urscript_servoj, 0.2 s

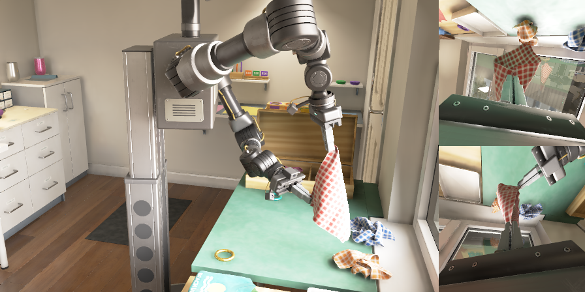R joints 124 44 -121 130 -65 1 160, 470 -278 362, 24 6 -97, -21 98 1, 2. L joints 30 -2 -91 91 32 -36 24, 433 -230 175, 64 -72 -28, 75 66 1, 2. Torso joints 801. Base. Camera 209 -1473 742, -4 95 -31, 100 4 1
servoj([2.1679, 0.7642, -2.1112, 2.2643, -1.1322, 0.0247, 2.7987]) # right
rq_move(251) # right
servoj([0.5235, -0.0272, -1.5802, 1.5902, 0.5516, -0.6349, 0.4266]) # left
rq_move(251) # left
set_torso([0.801])
set_base([0.000, 0.000, 0.0000])

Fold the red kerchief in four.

servoj([2.1544, 0.7576, -2.1079, 2.2673, -1.1232, 0.0248, 2.7299]) # right
rq_move(255) # right
servoj([0.5850, 0.0541, -1.5321, 1.7083, 0.3450, -0.7386, 0.5436]) # left
rq_move(247) # left
set_torso([0.803])
set_base([0.000, 0.000, 0.0003])
